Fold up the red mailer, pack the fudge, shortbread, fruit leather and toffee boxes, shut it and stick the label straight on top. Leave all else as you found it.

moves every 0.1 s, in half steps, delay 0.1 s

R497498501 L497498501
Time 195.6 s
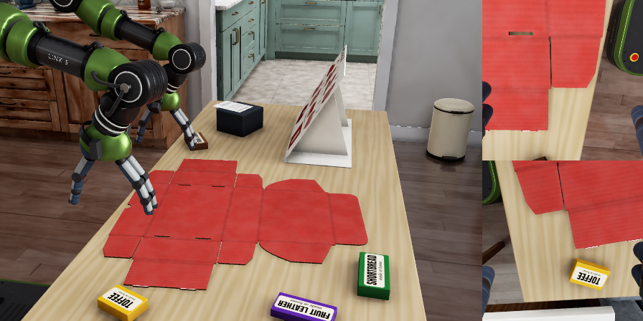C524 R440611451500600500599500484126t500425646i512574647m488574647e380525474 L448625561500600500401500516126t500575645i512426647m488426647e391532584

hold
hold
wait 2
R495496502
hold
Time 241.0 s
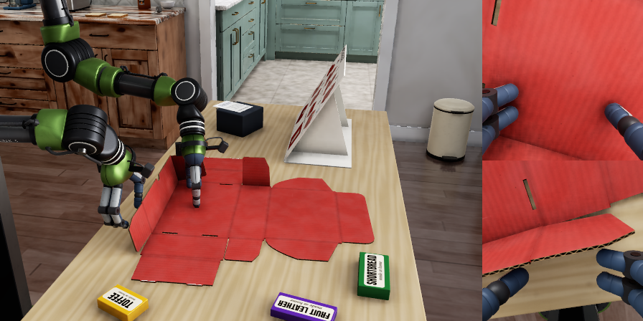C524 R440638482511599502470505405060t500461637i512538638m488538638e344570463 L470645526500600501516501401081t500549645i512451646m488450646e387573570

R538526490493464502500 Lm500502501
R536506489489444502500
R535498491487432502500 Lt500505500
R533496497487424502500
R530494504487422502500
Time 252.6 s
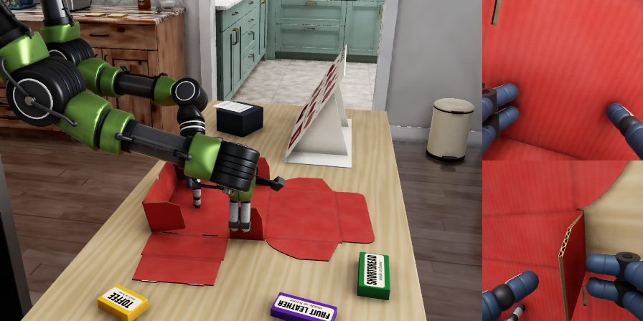C524 R500636482503593537491537408039t500471629i512527631m488527631e417561456 L470645526500600501516501401083t500551645i512450646m488451646e387573570

R508448484467496516500t500502499i500498499m500499499
R513440488454496522500t500506498i500495499m500495499
R520442497449496524500t500501500i500499500m500499500 Lm500506501
R523450506446496525500t500504499i500497499m500496499
R520460509455496520500t500498502i500501501m500501501 Li500504501
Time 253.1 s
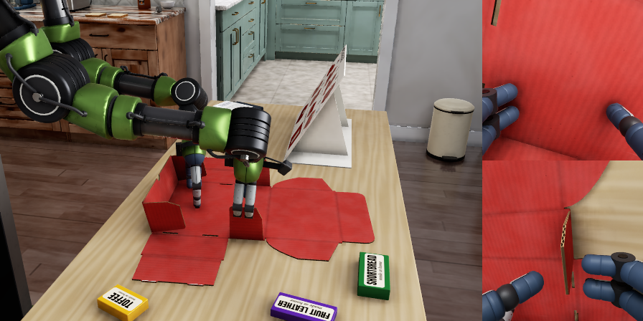C524 R502627479491599513490512401030t500476628i512523630m488523630e422558461 L470645526500600501516501401083t500551645i512450647m488451646e387573570

hold
R506488502i500502501m500502501
R502496501495500502500 Lt500499501m500505501
hold
hold
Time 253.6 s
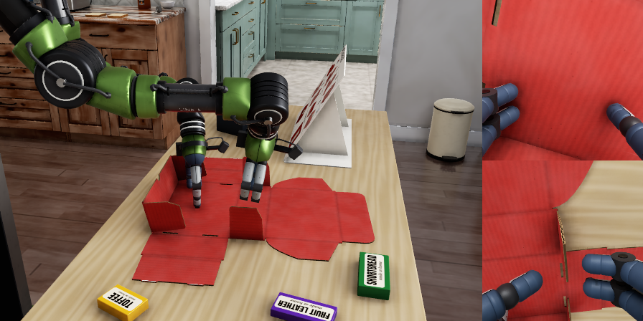C524 R504623480484599497491495401033t500475630i512524631m488524630e426555463 L470645526500600501516501401083t500551645i512450647m488451647e387573570

hold
R498526499t500502499i500499500m500499500 Lt500499501
R494548500t500505498i500497499m500497499
R490564499t500502499i500499500m500499500 Li500504500
R488566498t500505498i500496499m500496499 Lt500498501m500504501
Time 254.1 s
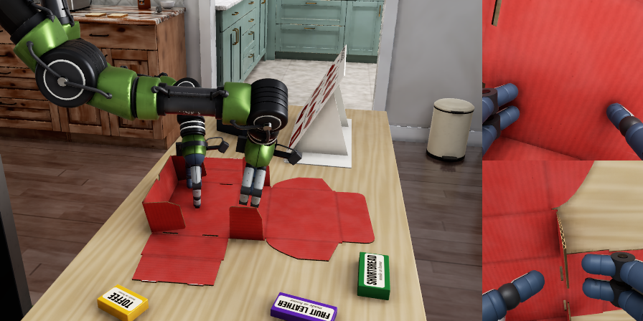C524 R503627480484599496491495401029t500477629i512523630m488523630e426555464 L470645526500600501516501401083t500551645i512450647m488451647e387573570

R488564498t500504501i500495500m500496500 Li500505500
R491560497m500496500
R494544498t500503502i500496501m500496501
Rt500504501i500496501m500496501
Rt500505500i500495500m500495500 Li500503501
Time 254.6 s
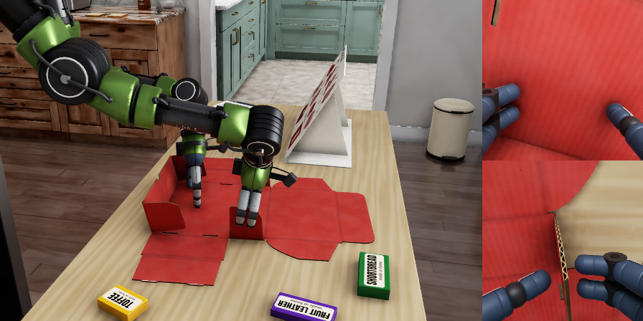C524 R502638479484599496491495401018t500483630i512518631m488518631e428554463 L470645526500600501516501401082t500550645i512452647m488451647e387573570

Rt500505500i500495500m500495500
Rt500505500i500495500m500495500 Li500502501
Rt500505500i500495500m500495500
Rt500505500i500495500m500495500
Rt500505500i500495500m500495500 Li500502500
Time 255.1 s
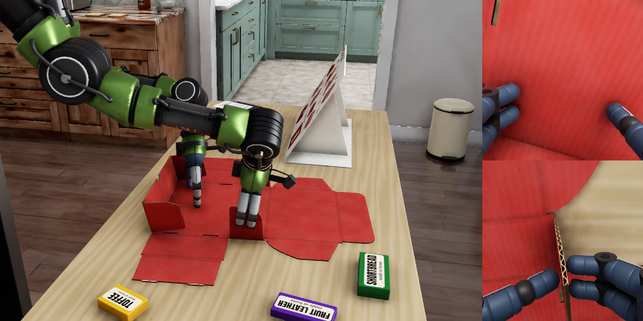C524 R501639479484599496491495401003t500490630i512510631m488511631e428554463 L470645526500600501516501401082t500550645i512452647m488451647e387573570

Rt500505500i500495500m500495500 Lm500504500
Rt500502499i500499499m500499499 Li500501500
Rt500507494i500495496m500495496
Rt500512489i500490493m500491493 Lt500499502
Rt500515488i500488492m500488492 Lm500504501
R500498500t500513490m500489494 Li500501501
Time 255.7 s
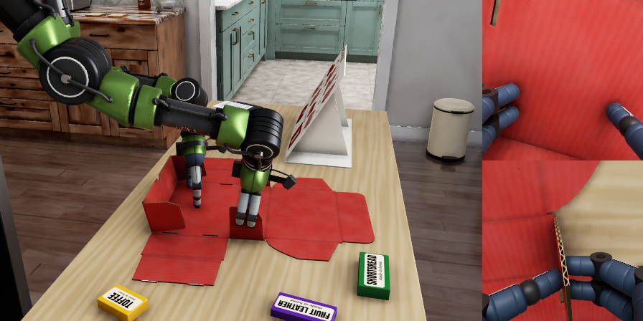C524 R501639479484599496491495401000t500493628i512508630m488508630e428554463 L470645526500600501516501401082t500550646i512452646m488451646e387573570

Ri500489494m500489494 Lt500499501
L497526503i500500501
L497530501t500499500
L500532500
hold
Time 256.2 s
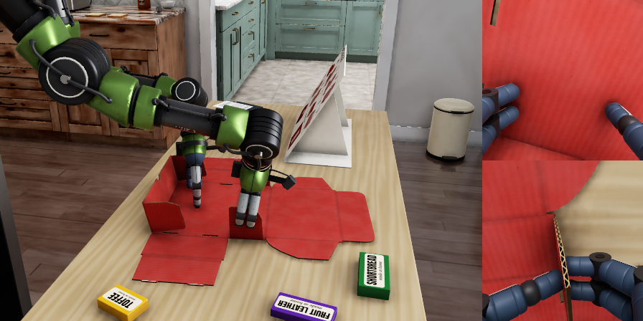C524 R501639479484599496491495401000t500494628i512508630m488508630e428554463 L470645526500600500516500401082t500549646i512451647m488450647e388573570

L499532502
hold
Lt500501501
L499532504m500506501
Lt500502501
hold
R495496502499500496500t500514490i500488493m500488493 Lt500503500i500502500m500507500
R488494504500500489500
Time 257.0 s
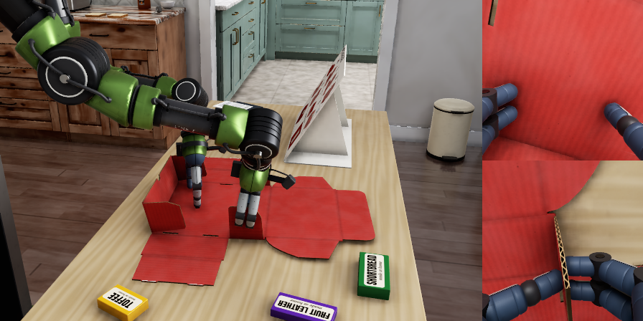C524 R501639479484599496491495401000t500494628i512508630m488508630e428554463 L471645526500600501516501401082t500549646i512450647m488449647e388573570

R479490505498500482500
R473488505499500480500 Lt500504501i500503501m500507501
R468490506499500478500 Lm500508501
R464492506499502478500
R461498507499502478500
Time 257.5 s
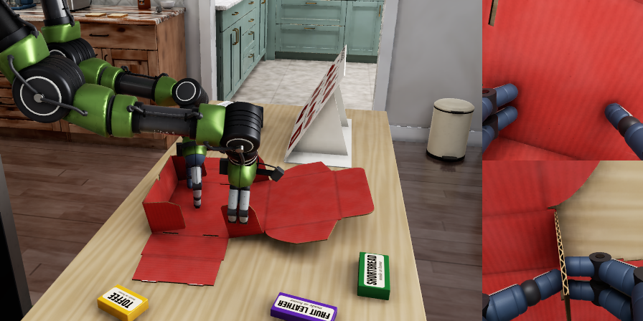C524 R498637480497600495490495401000t500494628i512508629m488508631e415562464 L471645526500600501516501401082t500549645i512450646m488450646e388573570

R459500509499504478500 Lt500504501
R459506509501504479500m500487491 Lt500505501
R461508509500504481500 Li500503502m500508502
R468510506500504487500 Lm500509502
R477510505500502494500 Lt500505501
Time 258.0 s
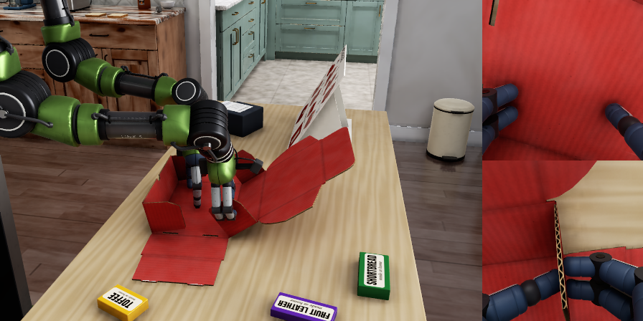C524 R491636481514599495487496401000t500494628i512508629m488508631e397570464 L471645526500600501516501401082t500549645i512451647m488450647e388573570

hold
hold
hold
R491508501i500488495m500486489 Lt500506501
R489508502502500501500
R479512505502502494500
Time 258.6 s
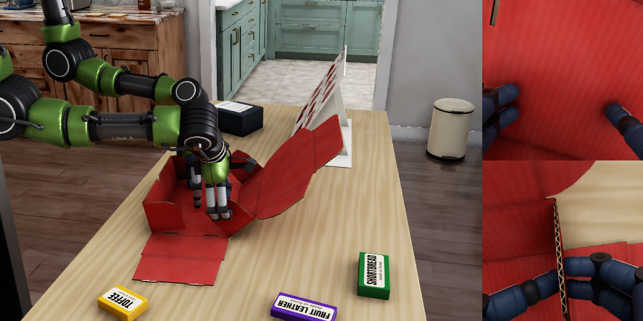C524 R491636481516599494486497401000t500494628i512508629m488508631e394570464 L471645526500600501516501401081t500549646i512451647m488450647e388573570

R470518506501504485500 Lm500509500
R463524508501506479500 Lt500506500i500502500
R459528509502506477500 Lt500501500m500503500
R461532509502508477500 Lt500495500i500505500m500504500
R462536510502508475500t500513491i500488495m500485488 Lt500494500
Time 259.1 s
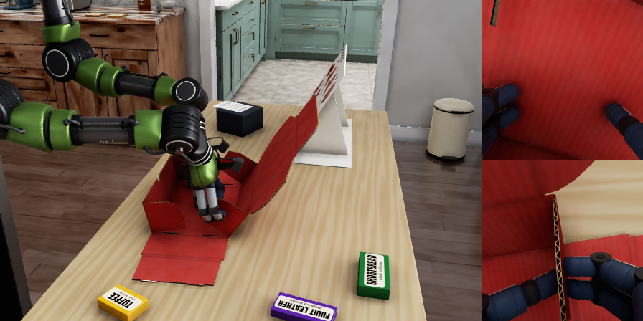C524 R486638482528596494483499402000t500494628i512508629m488508631e381573464 L471645526500600501516500401081t500550646i512451646m488451646e388573570

R465538509502508475500 L499532502t500496500i500504500m500504500
R468540508502508475500 Lt500498500i500504500m500504500
R476540506 Lt500499501i500504501m500503501
R485536505501502492500 Lt500500501i500503501
R493530502
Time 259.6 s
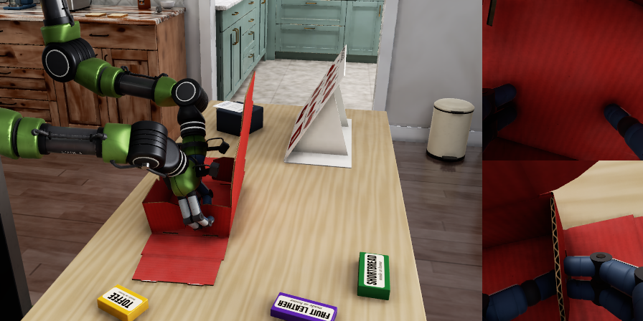C524 R481643484543590493478503403000t500494628i512508630m488508631e370574463 L471645526500600501516501401081t500548645i512449646m488449646e388573570

Lt500501501m500502501
R497520501501500503500
Rt500512493m500485488 Li500502501
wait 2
L494490504
L490448503
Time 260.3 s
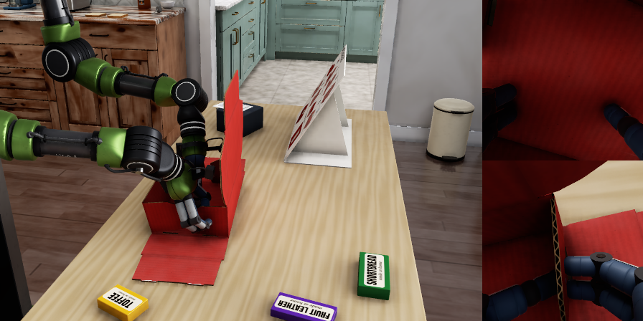C524 R481644484545589492477503403000t500494627i512508630m488508630e369574463 L471645526500600501516501401081t500548645i512449646m488450646e388573570

Rt500514490i500487493m500487492 L483406500
L480372501t500495500i500506500m500505500
L474366514t500486499i500513499m500512499
L477374530t500494496i500506497m500507496
L489408562499502502500t500489484i500510486m500511485
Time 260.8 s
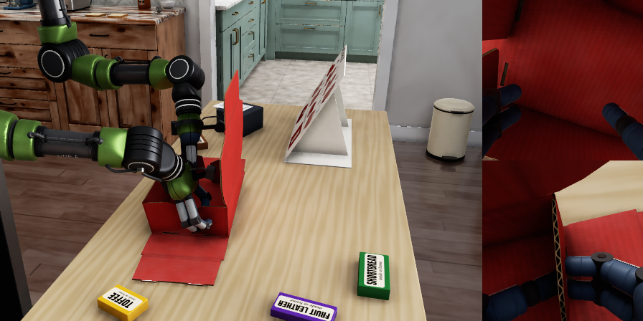C524 R481644484544589492477503403000t500494627i512509629m488509630e369574463 L467626527500600502516502401066t500541645i512459646m488458646e383574572

L505446593t500492485i500509485m500509485
L518490615497504501500t500491489i500509488m500509489
L528520623496506501500t500497499i500501499m500502499
L535542623494510500500t500490495i500507498m500507497
L538552620492512499500t500498499i500502499m500503499
